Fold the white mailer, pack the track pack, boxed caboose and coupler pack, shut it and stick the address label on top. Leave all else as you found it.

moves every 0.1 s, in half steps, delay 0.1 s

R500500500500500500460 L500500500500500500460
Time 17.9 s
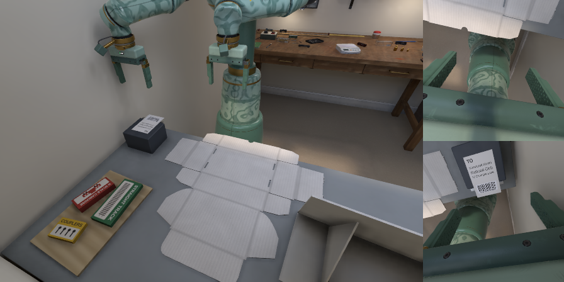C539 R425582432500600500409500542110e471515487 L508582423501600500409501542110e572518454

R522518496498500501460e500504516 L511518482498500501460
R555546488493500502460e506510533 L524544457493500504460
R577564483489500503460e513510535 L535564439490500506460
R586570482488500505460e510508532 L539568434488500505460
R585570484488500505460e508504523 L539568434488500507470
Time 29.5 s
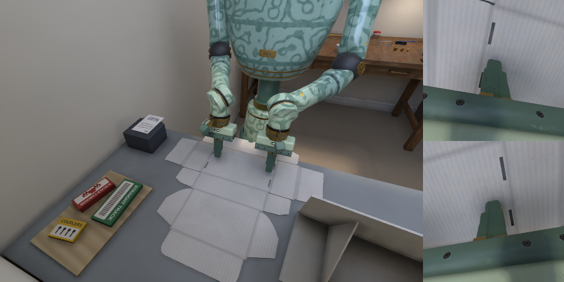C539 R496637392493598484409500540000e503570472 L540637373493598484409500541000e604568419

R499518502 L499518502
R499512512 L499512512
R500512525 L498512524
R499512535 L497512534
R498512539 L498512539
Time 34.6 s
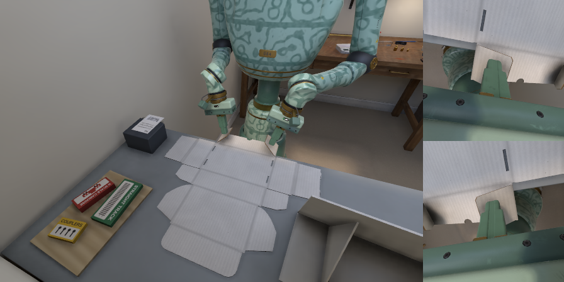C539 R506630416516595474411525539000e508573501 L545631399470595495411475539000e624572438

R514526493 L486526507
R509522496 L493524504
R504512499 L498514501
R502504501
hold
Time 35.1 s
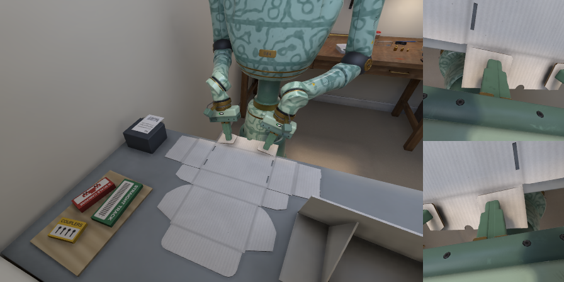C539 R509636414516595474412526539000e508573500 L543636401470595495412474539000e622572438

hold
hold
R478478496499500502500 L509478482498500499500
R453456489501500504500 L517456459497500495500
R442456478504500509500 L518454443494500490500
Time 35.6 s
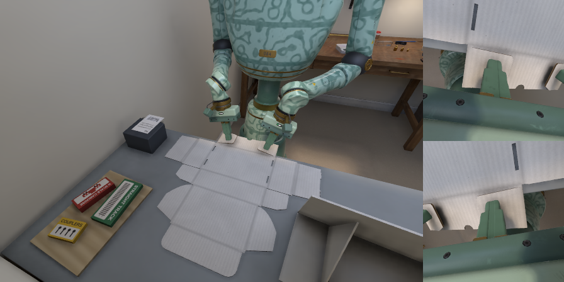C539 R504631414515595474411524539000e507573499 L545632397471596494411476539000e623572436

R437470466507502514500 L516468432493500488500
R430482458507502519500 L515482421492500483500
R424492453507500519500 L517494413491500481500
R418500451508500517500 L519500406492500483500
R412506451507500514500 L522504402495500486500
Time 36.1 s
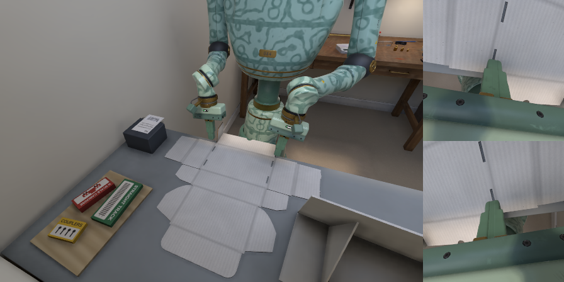C539 R485627402501598480409509541000e500573484 L549628375485598487409492541000e617570424

R411510447505500512500 L521508400497500489500
R416514444504500509500 L516512401496498491500
R424520442502500507500 L509518405496498493500
R432524444501498504500 L503524412
R448530449 L499530425
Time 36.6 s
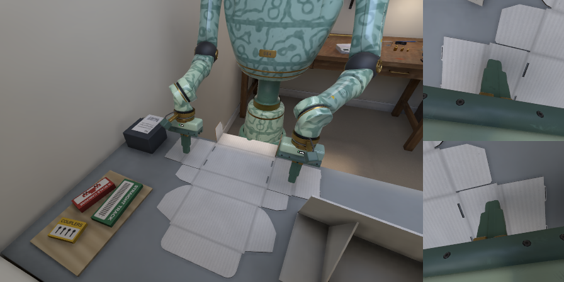C539 R463632387494599485409500540000e486567465 L553633349493599485408500540000e607563407

R462534457 L495532441
R480526476 L496524468
R493516494 L498516491
R501512502 L499512502
R502510501 L501510502
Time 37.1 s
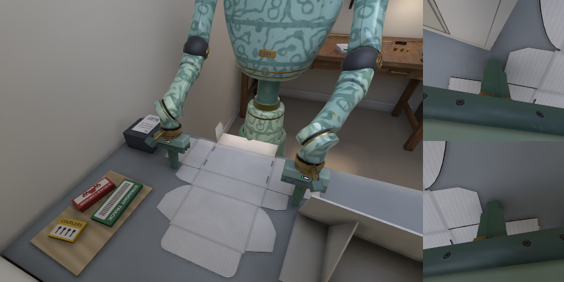C539 R457638382493599484408500540000e481561456 L552639341493599484409500540000e600559401

hold
hold
L498502499
R500506500500500500500
hold
L498506499
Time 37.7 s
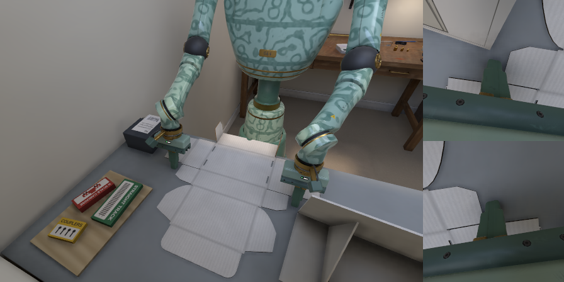C539 R457638382493599484408500540000e481561456 L553640341493598484409500540000e600559401

L498510499
hold
R502506499
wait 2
R510504492 L487506503
R520504487 L477504508
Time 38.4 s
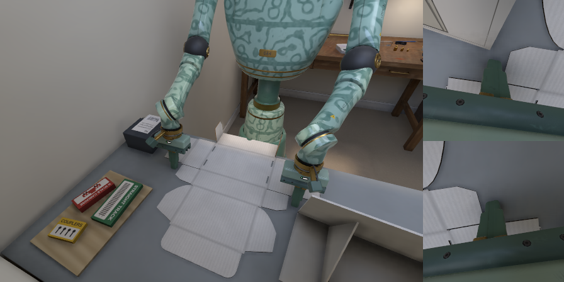C539 R457638382493598484408500540000e481561455 L553640341494599484409500540000e599558400

L477504508
R508502494
R505498497 L493498502
R505494497 L493494502
R507484498 L493484502
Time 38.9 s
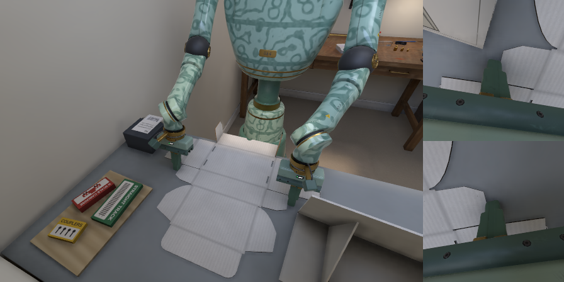C539 R459638380492599485408499540000e482561455 L550639342494599484409501540000e598559401

R509474498 L492474506
R513466497 L488466507
R519462493499500498500 L483462508501500502500e510500501
R523468490494500490500 L477468510506500510500
R526476486491500481500 L472476511507502519500
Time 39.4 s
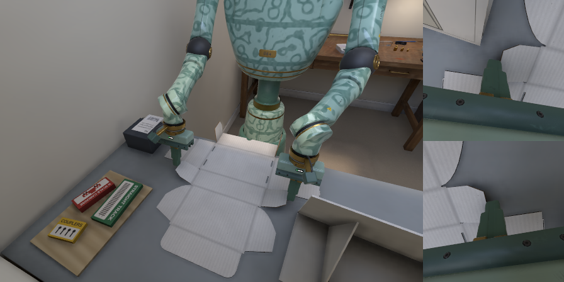C539 R462630379494598483409502540000e484562457 L547631343492599485408499540000e601559401

R533484484490500477500 L467484514510500523500
R540490482490500475500 L460488516510500525500
R549494478490500475500 L451492522512500526500
R547492479491500479500 L451490522511500522500
R548492484493500488500 L454492523507500514500
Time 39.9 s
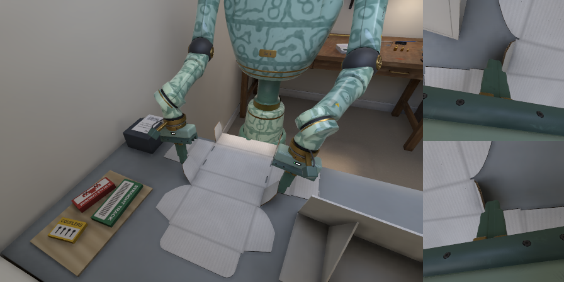C539 R472626374514596475411523539000e487563456 L537627347472596494411476539000e601560403

R543496487497500495500 L461498523
R540502484 L461504521
R538510481 L462510517
R535518485 L465518513
R532522488 L468524512
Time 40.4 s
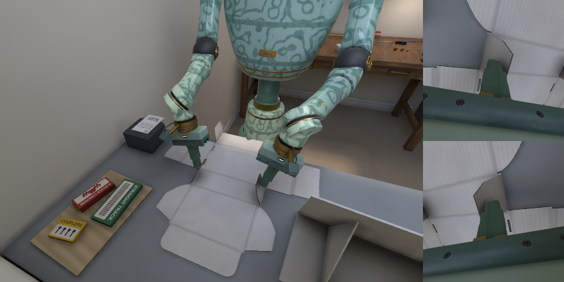C539 R482628370516595474412526539000e491562453 L528629352470595495412474539000e594559404

R525526490 L474528514
R521528491 L481528509
R514526493 L486526507
R511524497 L491524504
R504514499 L495514503
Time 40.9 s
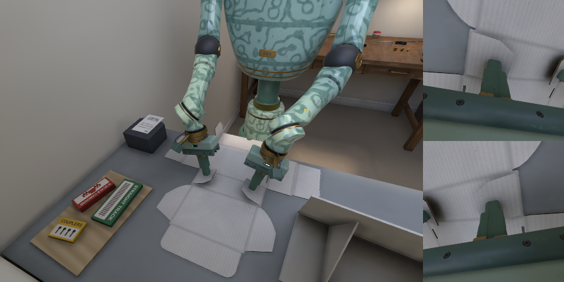C539 R487635368516595474412526539000e492559449 L522636354470595495412474539000e587557404

hold
hold
hold
hold
R491480516 L517480505
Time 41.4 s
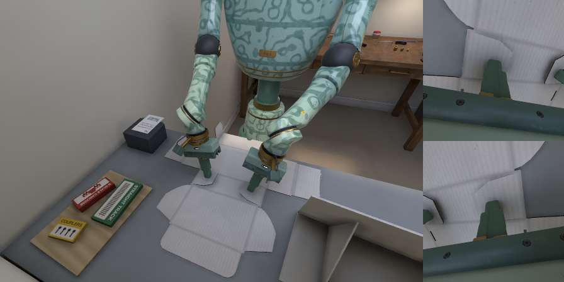C539 R488636368516595474412526539000e492559449 L522637354470595495412474539000e587557404

R483462533501500502500 L537460510499500498500
R482458545502500507500e501532556 L547458517496500493500
R488466551503500511500 L547466525494500490500
R491476556504500516500 L547478531492500485500
R497486559507500519540 L547484540490500483536
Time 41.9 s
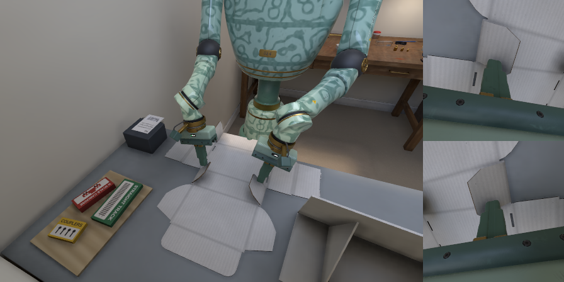C539 R484627379509597476410518539000e494567463 L533628359476597490410482540000e601565411

R506512555512500518540 L548492561490500483500
R514536549514500516540 L549498579489500487500
R516546542513500514540 L545500587486500490500e557524567
R512544532510500511540 L542500584486498492500e557518565
R507532519507500506535 L537502578483498495500
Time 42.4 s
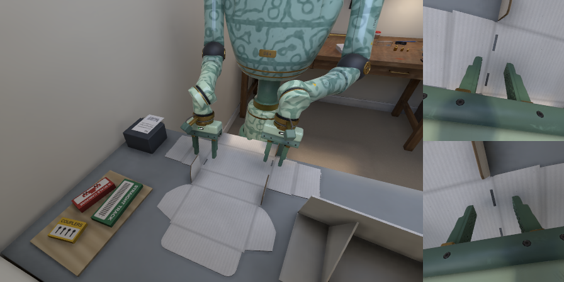C539 R486634391496599485409502541083e498570470 L543627377486597480409495541036e615571427

R502520507 L535502571479500501500
R502512501 L530502566474500505500
R501512502 L525502561470500511500
R502514501 L522502558470500513500
R502520501 L519502551472500513500e556486540
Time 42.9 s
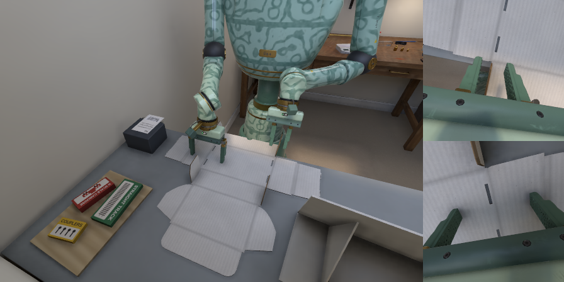C539 R486638392494599487409499541108e498569469 L552627395482589458409500541036e631571443

L513500530481500507500e536490522
L504500509493500502500
R501520502
L499502498500500500464
hold
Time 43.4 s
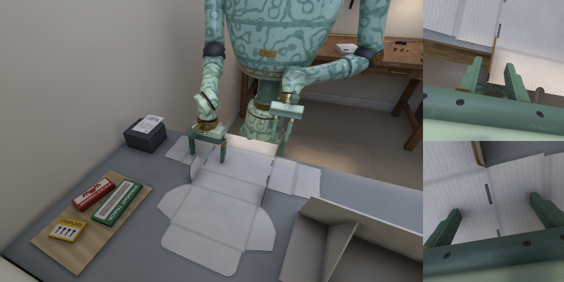C539 R486638392494599487409499541108e498569469 L554627401478583449409500540015e635569446

hold
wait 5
L499500496
hold
hold
R502524501 L497496489514498493507
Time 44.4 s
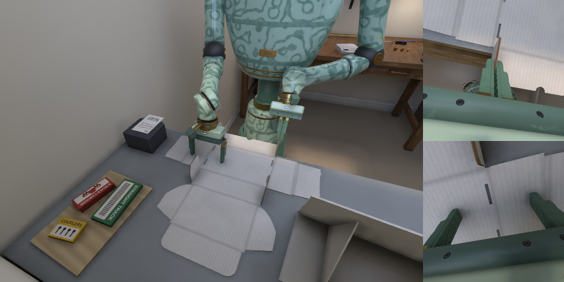C539 R486638392494599487409499541108e498569469 L554627401477583449409500541002e636569445

R502526501 L493492481528498487500
L490492477533500484500
R501528502 L488494474533500486500
L488496474533500486500
L486500474533500486500
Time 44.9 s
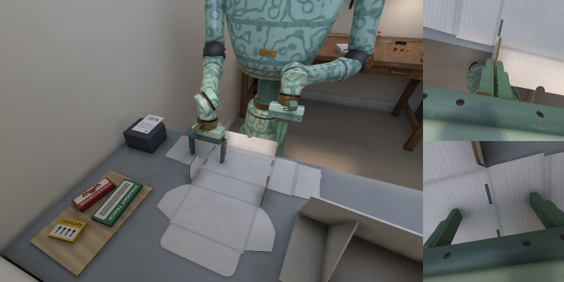C539 R486638392493599487409499541108e498569469 L553625397490597476409501541002e622572442

L485502471533498486500e433504465
L486504469530498487500
L481508462520500493500
L479512455507500498507
L479516453
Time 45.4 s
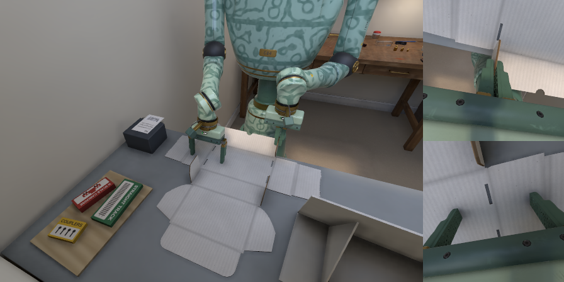C539 R486638392493599487409499541108e498569469 L549624388500600498409500541003e607572433

L479520455
L478526457
L480530459
L483534464
L486536469
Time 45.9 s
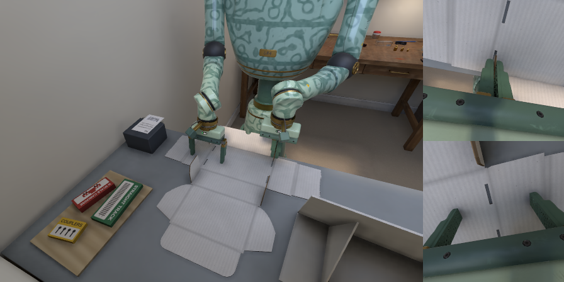C539 R486638392494599487409499541108e498569469 L544631379500600498409501541003e602570424

L488536474497498503500
L491534481
L495524488
L497516495
hold
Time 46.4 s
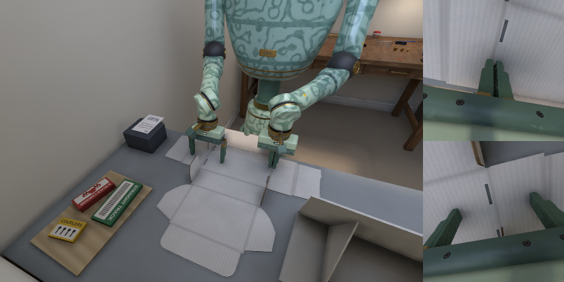C539 R486638392494599487409499541108e498569469 L543635376499600497409500540003e600568420

hold
L498514499
L499520498
L497526497
L498528499
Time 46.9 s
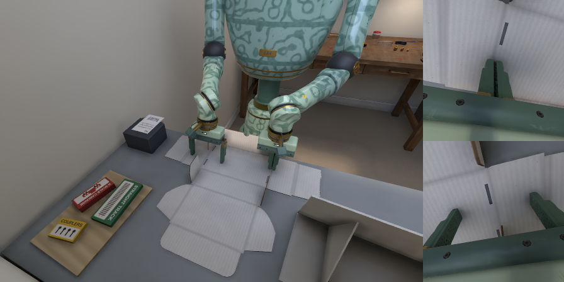C539 R486638392494599487409499541108e498569469 L543638375499600497409500540003e600568419

L500522500
hold
hold
hold
R501526502486500505500 L501510504500502500490
R501526502475500510500
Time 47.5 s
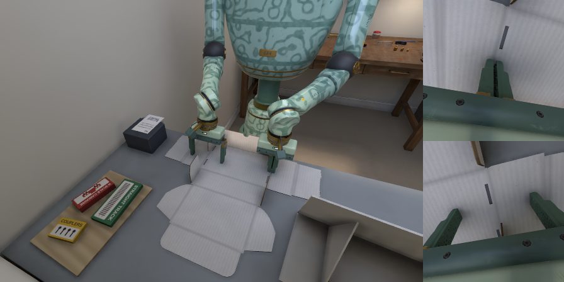C539 R486638392493599486409499541108e498570471 L543639375499600497409500541003e599568419

R501524502470500513500
R501524504470500513500
R501524504470500513500
R501524504473500509500 L501510504502500501534
R501526504486500505500
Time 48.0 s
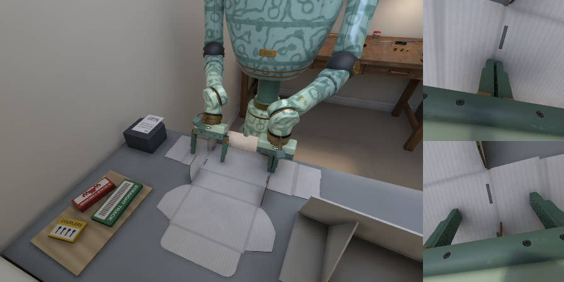C539 R486637392481589458409499541108e497573486 L543639375499600496409500541004e599568419

hold
R502526507496500501500
L506504493498500499500
L494480467493500502500
L481454439488500505500
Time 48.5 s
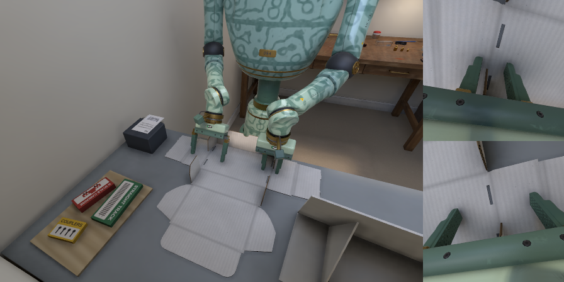C539 R486637392480588456409499541108e497573486 L542637373498600495409500541036e599568418

L470446426488500507500
L468454427488500505500
L467470429488500505500
L466484433491500504500
L466494433491500504500
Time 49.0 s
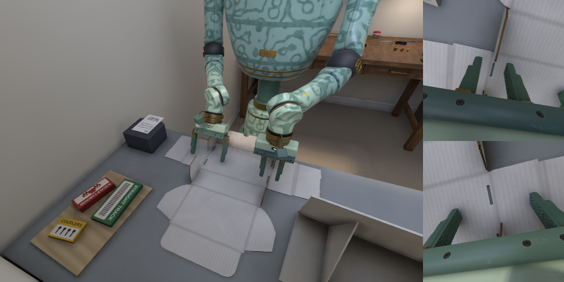C539 R486637392480588456409499541108e497573486 L534628354493599485409500541036e592561408

R502526507 L469498438493500504500
L479498461495500503500
hold
hold
L500502500500500500464
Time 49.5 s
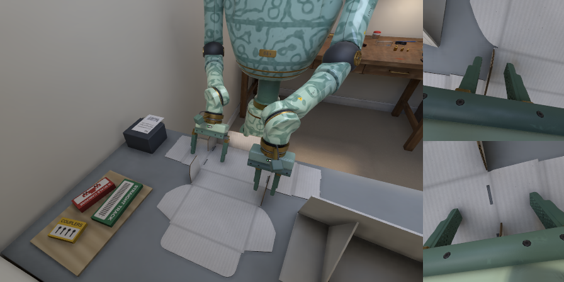C539 R486637392480588456409499541108e497573486 L529627345492598481409500541036e586555402

hold
hold
hold
hold
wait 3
L497502503
